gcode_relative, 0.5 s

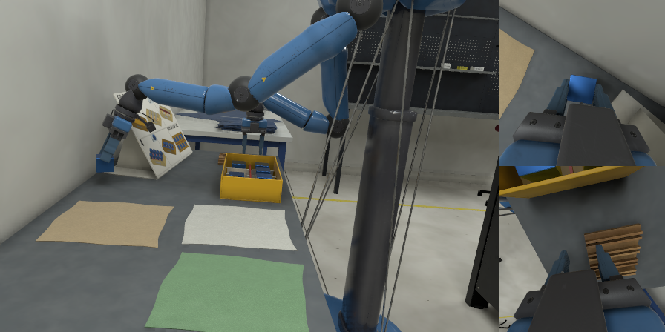R 307 -243 862, 0 0 -100, 100 1 0, 53. L 749 120 895, 39 15 -91, 35 -94 0, 48. Base. Camera 347 1302 1193, -2 -97 -25, -100 0 7

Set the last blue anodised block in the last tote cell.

T2 G91 G1 X-84.0 Y4.6 Z32.6 A-0.1 B0.0 C-1.6 S37.9
